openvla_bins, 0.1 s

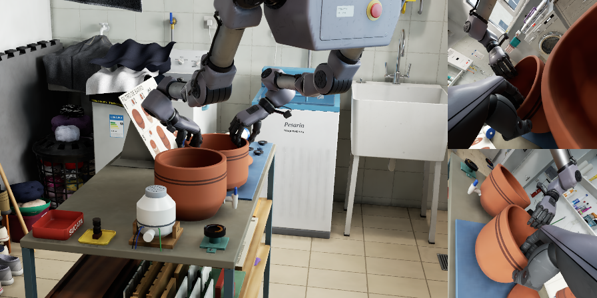R 66 -22 2172, -26 87 43, -86 0 -52, 25, tips 15 27 124, 22 67 126, 5 67 125, -13 68 122, -33 69 109. L -116 5 2072, -3 83 56, -86 26 -43, 23, tips 15 -29 124, 22 -66 125, 5 -67 125, -13 -68 122, -33 -69 109. Base. Camera 754, 2 -96 -29

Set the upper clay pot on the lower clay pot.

128 128 128 128 128 128 68 128 128 128 128 128 128 128 128 128 128 128 128 128 128 128 128 128 128 128 128 128 68 128 128 128 128 128 128 128 128 128 128 128 128 128 128 128 128 128 128
